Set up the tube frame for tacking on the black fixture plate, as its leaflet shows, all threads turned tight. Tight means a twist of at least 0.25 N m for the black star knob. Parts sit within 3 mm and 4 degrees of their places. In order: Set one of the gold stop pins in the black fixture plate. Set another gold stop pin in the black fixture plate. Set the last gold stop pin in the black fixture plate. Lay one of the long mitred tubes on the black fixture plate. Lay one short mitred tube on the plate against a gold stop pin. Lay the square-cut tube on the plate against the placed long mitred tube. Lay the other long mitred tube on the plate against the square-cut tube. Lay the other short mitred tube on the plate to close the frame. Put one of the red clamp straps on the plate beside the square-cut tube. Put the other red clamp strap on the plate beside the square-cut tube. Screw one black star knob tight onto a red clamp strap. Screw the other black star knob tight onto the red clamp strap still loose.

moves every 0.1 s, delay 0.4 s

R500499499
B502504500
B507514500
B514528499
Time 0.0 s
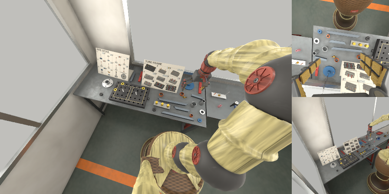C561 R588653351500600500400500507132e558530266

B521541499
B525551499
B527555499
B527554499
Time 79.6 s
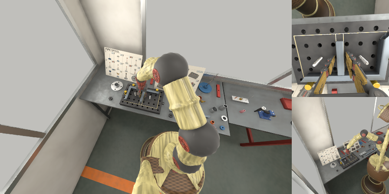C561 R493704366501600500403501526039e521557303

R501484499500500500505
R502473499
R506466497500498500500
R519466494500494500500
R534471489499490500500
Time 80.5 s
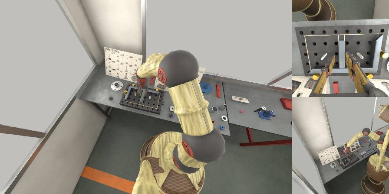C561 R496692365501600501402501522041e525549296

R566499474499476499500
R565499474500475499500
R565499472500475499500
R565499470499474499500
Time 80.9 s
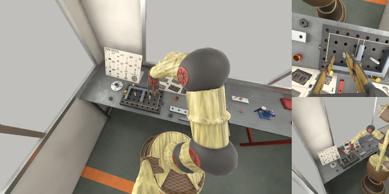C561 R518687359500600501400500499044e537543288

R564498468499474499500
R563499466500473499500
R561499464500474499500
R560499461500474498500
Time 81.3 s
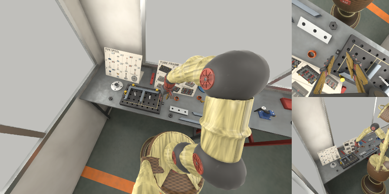C561 R544687348499600501406500466045e547539280

R558499459499475498500
R556499457499476498500
R555502456499478499500
R553506457500479499500
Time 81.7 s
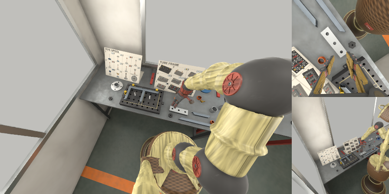C561 R569687335499600501425500434044e555536271

R546517463500482499500
R536528471499485498500
R522535483499489498500
R510533492499493498500
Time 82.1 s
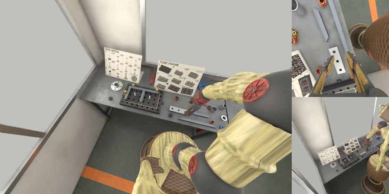C561 R591687319499600501451500413045e561535264

R503524497
R500515498
R499506498500499499500
R499501499
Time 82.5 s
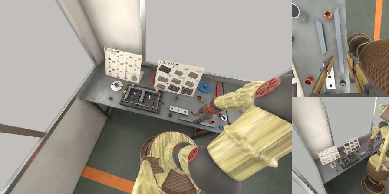C560 R606697307499600501471500404045e571539267

hold
hold
hold
R499499499
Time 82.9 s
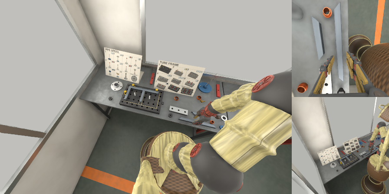C561 R607705306500600500474500403044e575543271

R498499499
R498499500
R499499500
hold
hold
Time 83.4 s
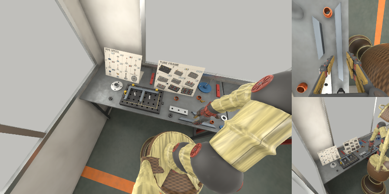C561 R607705306500600500475500403044e575543271

hold
hold
hold
hold
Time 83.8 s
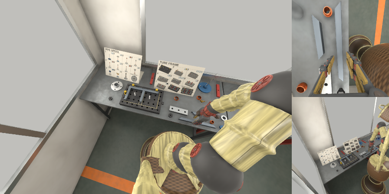C561 R607705306500600500475500403045e575543271

R502503499500501500500
R504508500
R504515500500501501500
R501519499
R499517498
R499510499
R499503499
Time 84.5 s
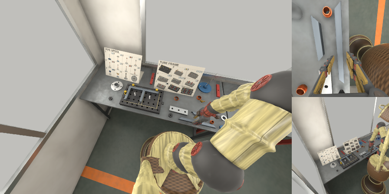C561 R608708307500600500474500403044e577544273

hold
hold
R500499499500500499468
hold
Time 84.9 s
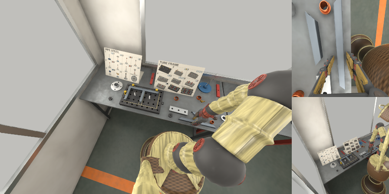C561 R608714307499600500473500404044e581549277

hold
hold
hold
hold
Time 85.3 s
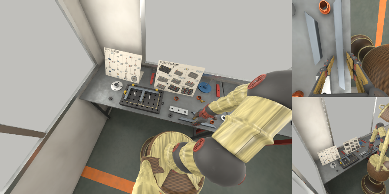C561 R608714307500600500473500404044e581549277

hold
hold
hold
hold
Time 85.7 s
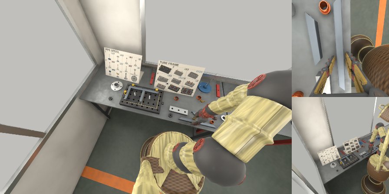C561 R608714307500600500473500404034e581549277

hold
hold
R499492499
R498484500
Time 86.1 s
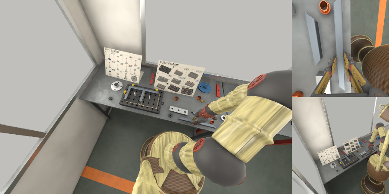C561 R608714307500600500474500404025e581549277

R496470501
R491458503
R477452508
R462454512
R449462516
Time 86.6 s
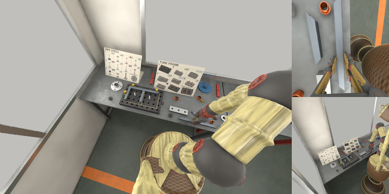C561 R608712306500600500473500404024e580548275

R442471519
R438481520
R437486521
R437491521
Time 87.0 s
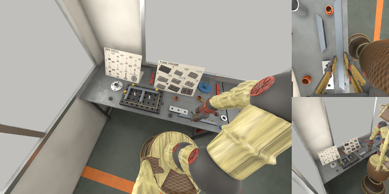C561 R599696310501600500473500404024e566538266

R437493521
R436496520
R436497521
R436498521
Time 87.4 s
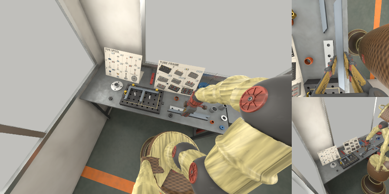C561 R576687318502600500473500404024e555534260

R436498521
R436498521
R436498521
R436497522501499501500
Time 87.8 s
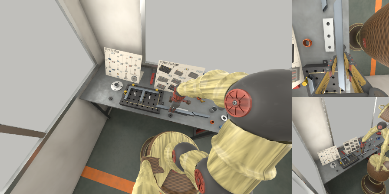C561 R550686326501600500473500404024e549534263

R436497522
R437498521
R438500521
R442502519
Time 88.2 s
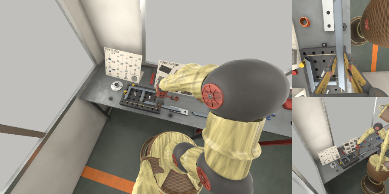C561 R525686335501600500473500404024e541536271

R448504517
R460509512
R472512509
R486512505
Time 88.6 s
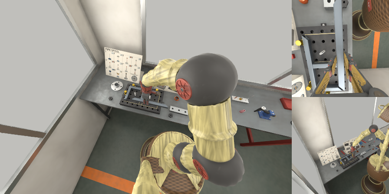C561 R499686344501600500474500403024e530540280

R495509502
R500504499
hold
hold
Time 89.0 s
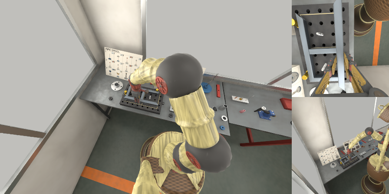C561 R483691349501600500474500403024e521546287

hold
hold
hold
hold
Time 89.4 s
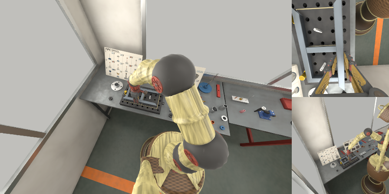C561 R481694350500600500474500403024e519548289

R502497499
hold
hold
hold
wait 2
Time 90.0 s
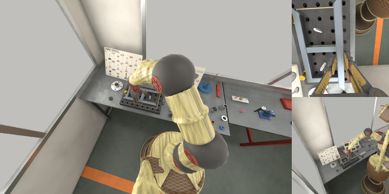C561 R481694350500600500474500403024e519548289

hold
R502500498
R502503497
R502509497
R501513499
R501515499
R501513499
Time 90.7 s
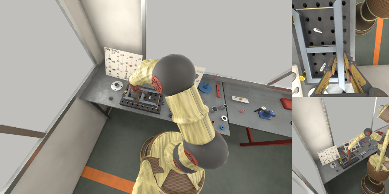C561 R481695350500600500474500403024e519548289

R502508499
R502503501
R502500502
R502499502
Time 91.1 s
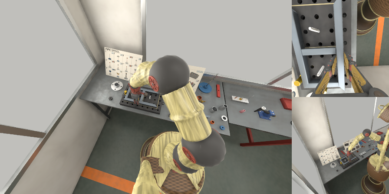C561 R481701350500600500474500403024e517551292

R501498501
R501498500
R500498499
R501499499
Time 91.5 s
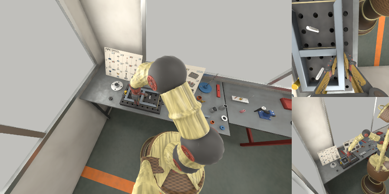C561 R482703350500600500474500403024e516552294

hold
Re495501508
R501498499
hold
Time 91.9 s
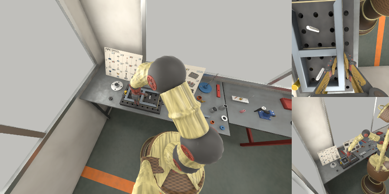C561 R482704351500600500474500403024e516553294

hold
R501497499
R501498499500500500515
hold
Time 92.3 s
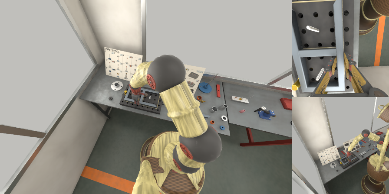C561 R482704351500600500474500403024e516553295

hold
hold
hold
hold
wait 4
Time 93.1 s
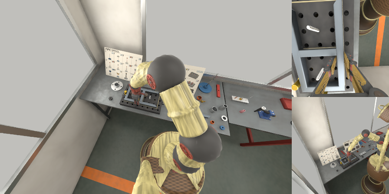C561 R482704351500600500474500403031e516553295

R501492499
R502484499500500500505
R503473499
R508468497
R523468495
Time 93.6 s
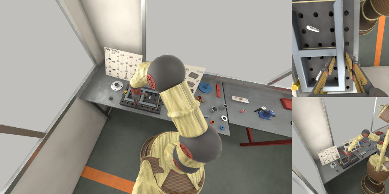C561 R482704351500600500474500403040e516553295

R541473492
R557481488
R565488487
R569494486
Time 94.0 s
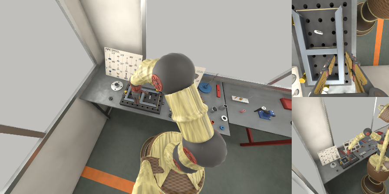C561 R484694350500600500474500403041e519548290

R570497486
R570499485500499499500
R570499485
R570499485
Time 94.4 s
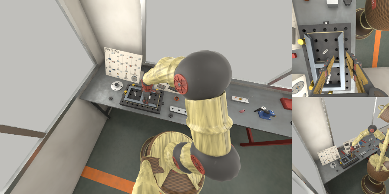C561 R506687346499600500474500403045e531540282

R570499485
R570499485
R570499485
R570499486
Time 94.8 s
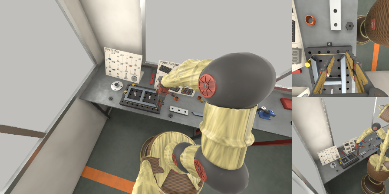C561 R534687341499600500475500403045e543537276

R570499486
R570499486
R570500485499499499500
R570501485
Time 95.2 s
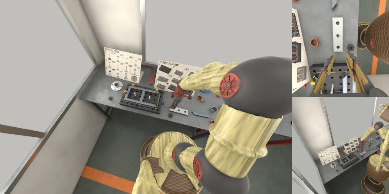C561 R561687335499600501475500403045e552536271

R570502486
R570506486
R568510486
R561518487
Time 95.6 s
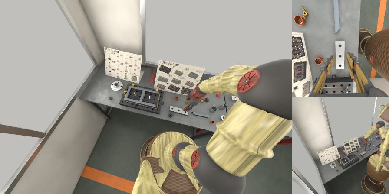C561 R589687329498600500476500403045e561536271

R551525489
R534530492
R519530495
R506523498
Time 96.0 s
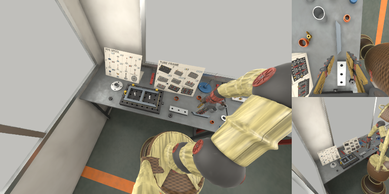C561 R616690324498600500476500403045e574539273

R501515499
R500506500
hold
hold
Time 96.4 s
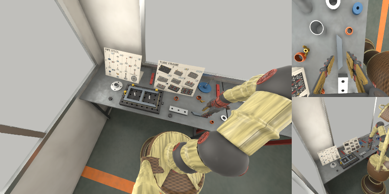C561 R628702321499600500476499403045e586547279

R499499499
hold
hold
hold
R497498499
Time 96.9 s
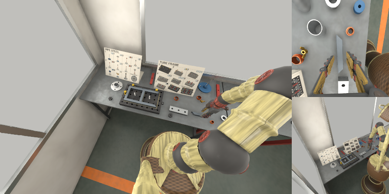C561 R629705321500600500476500403045e588549281

hold
hold
hold
hold
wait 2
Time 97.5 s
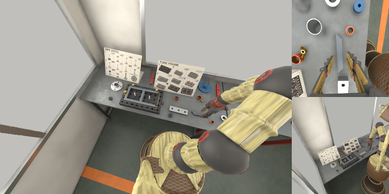C561 R628705321500600500476500403045e588549281

R501503500
R503508501
R503515500
R501518500
R499516499
R499510500
hold
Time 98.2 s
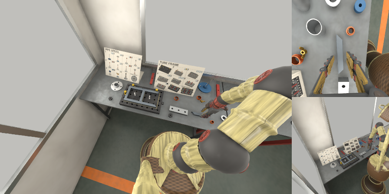C561 R629707322500600500476500403045e589550282

hold
R499498499
R499499499501501500468
R499499499
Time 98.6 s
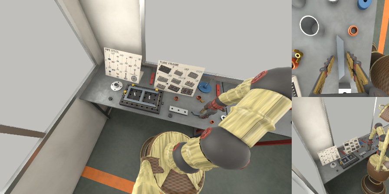C561 R629714322500600499476499403045e592554285

hold
hold
hold
hold
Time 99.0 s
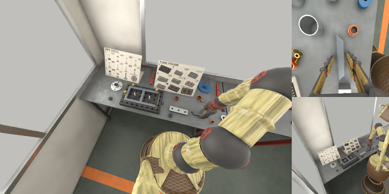C561 R630714322500600500475500403045e593555285

hold
hold
hold
hold
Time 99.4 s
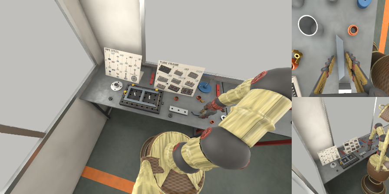C561 R629714322500600500475500403035e593555285

hold
hold
R499492499
R499484499
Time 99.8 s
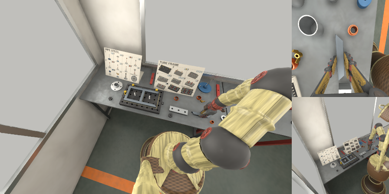C561 R629714322500600500475500403024e593555285

R496471501500503499500
R490460502500506500500
R476453507500512500500
R462454512500518500500
R449463516499523500500
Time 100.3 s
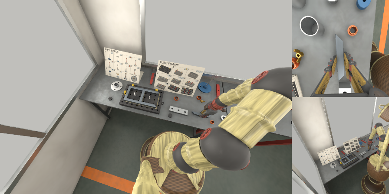C561 R629712322500600500475500403024e591553283

R443472519499525501500
R439482520500527501500
R438487521501529501500
R437491521501530501500
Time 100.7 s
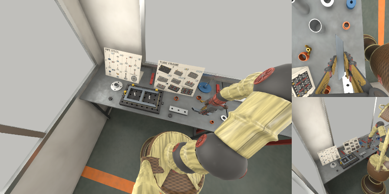C561 R621696325501600501460501408024e579543277

R437493521501531501500
R436496520500531502500
R436498520500531502500
R436499521501530501500
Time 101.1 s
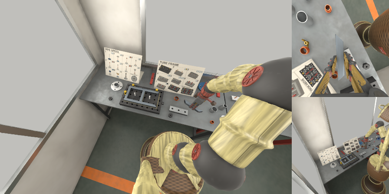C561 R598687333502600500429501429024e566538274

R436499521501530501500
R436499521501528501500
R438500521501526502500
R443503519501522502500
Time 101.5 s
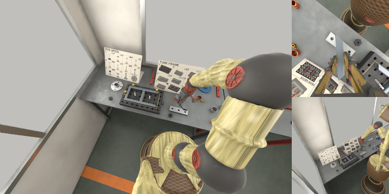C561 R572686342501600499406501465024e557537276

R449506516500518502500
R461511512500514501500
R472514509500510501500
R486514504
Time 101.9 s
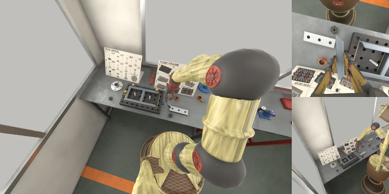C561 R547686350502600500400502504024e548539281

R496510501
R501505499
hold
R500498499
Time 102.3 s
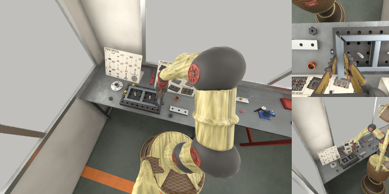C561 R530691356501600499403501524024e541542288

hold
hold
hold
hold
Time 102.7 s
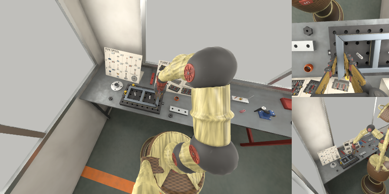C561 R529694356500600500403500525024e540544291

R503498499
hold
hold
hold
hold
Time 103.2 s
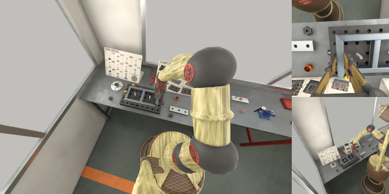C561 R529694357500600500403500525024e540544291

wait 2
R502500499
R502504499
R501511499501500500500
R501516499
R501517499
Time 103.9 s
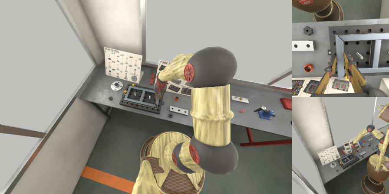C561 R529694357500600500403500525024e540544291

R501514499
R500509499
R498504500
R497500500
